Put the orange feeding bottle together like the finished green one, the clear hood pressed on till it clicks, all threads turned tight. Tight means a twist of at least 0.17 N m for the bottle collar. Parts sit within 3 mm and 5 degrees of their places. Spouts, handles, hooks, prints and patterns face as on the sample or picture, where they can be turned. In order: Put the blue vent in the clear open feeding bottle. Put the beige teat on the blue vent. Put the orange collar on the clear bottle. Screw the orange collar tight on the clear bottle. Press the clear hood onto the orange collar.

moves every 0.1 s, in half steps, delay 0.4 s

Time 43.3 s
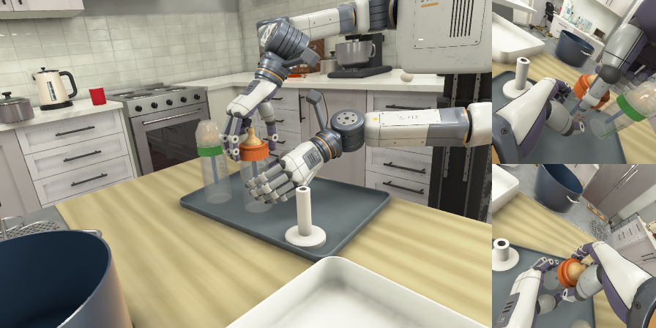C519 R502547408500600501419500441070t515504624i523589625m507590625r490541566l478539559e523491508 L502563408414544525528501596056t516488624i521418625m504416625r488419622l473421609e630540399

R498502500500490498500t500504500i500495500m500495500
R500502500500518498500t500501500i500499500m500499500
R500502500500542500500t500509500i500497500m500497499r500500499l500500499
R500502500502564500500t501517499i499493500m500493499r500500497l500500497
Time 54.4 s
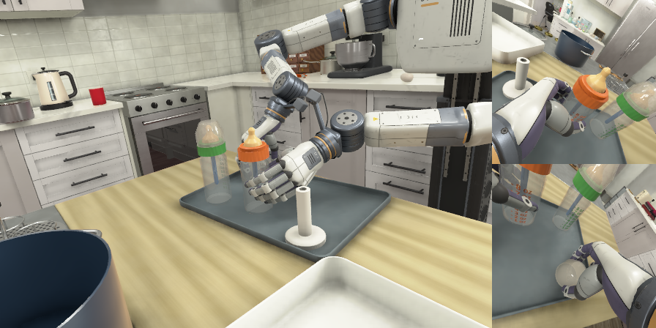C519 R505574454500600500404500472052t515513624i524580625m506580625r490541563l479539557e523501541 L502563408414544525528501596055t515488624i521419625m504417626r488419622l473421609e630540399

R497390474500486500500
R497386472500484500500r500501497l500500498
R499388471500484500500
R498390468500484500500m499490497r500501498l500500498
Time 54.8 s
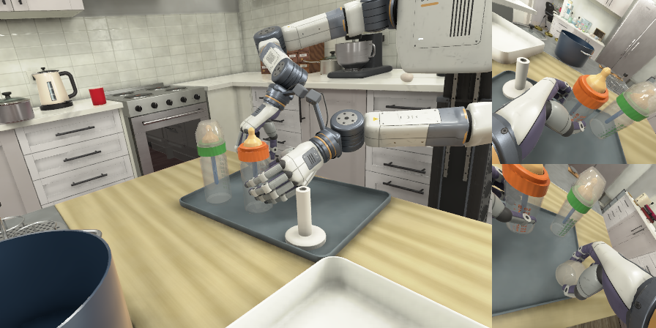C519 R505561452500600500405500468049t515514624i523578625m506578625r490541560l479540555e522495542 L502563408414544525528501596055t515488624i521419625m504417626r488419622l473421609e630540399

R497394455500484500500
R496408437502482500500
R497430414500482500500r499501499l500501499
R495456398500482500500
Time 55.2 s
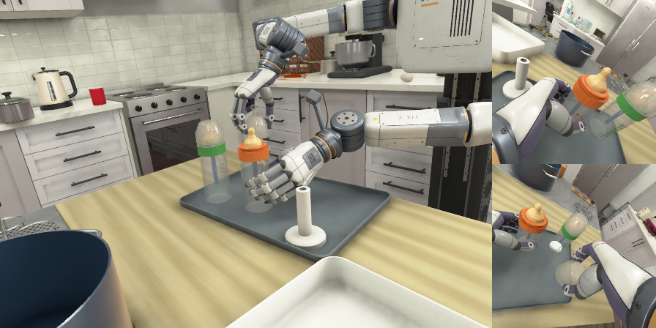C519 R504539446500600500409499458048t515514624i523577625m506577625r490542557l479540553e521487540 L502563408414544525528501596055t515488624i521419625m504417626r488419622l473421609e630540399

R493480390500482500500
R494502388500484500500
R494524394498484500500
R496542419498486500500
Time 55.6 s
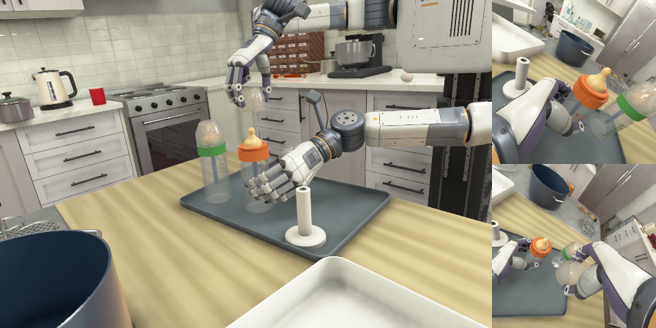C519 R503524430500600500415500447048t515514625i523577625m506577625r490542556l478541551e520481527 L502563408414544525528501596055t515488624i521419625m504417626r488419622l473421609e630540399

R497556457498488500500
R499554486500492500500
R498534499
hold
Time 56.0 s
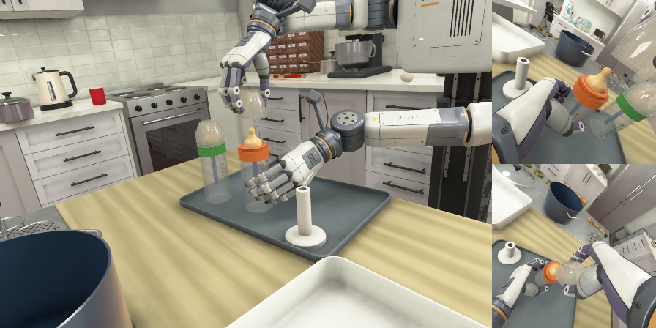C519 R502528408500600500423500437048t515514625i523577625m506577625r490542556l478541551e522482509 L502563408414544525528501596055t515488624i521419625m504417626r488419622l473421609e630540399

hold
hold
hold
R499512502t501524495i499489498m500488497
